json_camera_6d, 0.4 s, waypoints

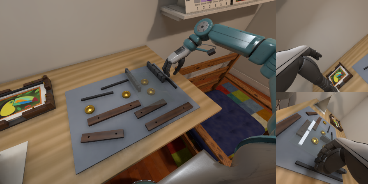R 175 -98 589, -1 66 75, -98 16 -15, 21, tips 15 29 125, 23 64 126, 6 65 125. L -297 -74 32, -15 42 89, 44 84 -32, 96, tips 15 12 123, 21 -106 124, 4 -106 125. Base. Head -28 49. Camera 458, 0 -66 -75
{"right": {"position": [0.175, -0.098, 0.589], "rotation": [0.219, 0.736, -0.641, -0.976, 0.161, -0.149], "gripper": 0.021, "thumb": [0.015, 0.029, 0.125], "index": [0.023, 0.064, 0.126], "middle": [0.006, 0.065, 0.125]}, "left": {"position": [-0.297, -0.074, 0.032], "rotation": [0.885, -0.349, 0.310, 0.443, 0.837, -0.321], "gripper": 0.096, "thumb": [0.015, 0.012, 0.123], "index": [0.021, -0.106, 0.124], "middle": [0.004, -0.106, 0.125]}, "base": [0.000, 0.000, 0.000], "head": [-0.487, 0.855]}

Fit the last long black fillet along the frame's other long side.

{"right": {"position": [0.189, -0.077, 0.597], "rotation": [0.439, 0.678, -0.590, -0.899, 0.331, -0.288], "gripper": 0.021, "thumb": [0.015, 0.028, 0.125], "index": [0.023, 0.064, 0.126], "middle": [0.006, 0.065, 0.125]}, "left": {"position": [-0.297, -0.074, 0.032], "rotation": [0.885, -0.349, 0.310, 0.443, 0.837, -0.321], "gripper": 0.096, "thumb": [0.015, 0.012, 0.123], "index": [0.021, -0.106, 0.124], "middle": [0.004, -0.106, 0.125]}, "base": [0.000, 0.000, 0.000], "head": [-0.487, 0.855]}
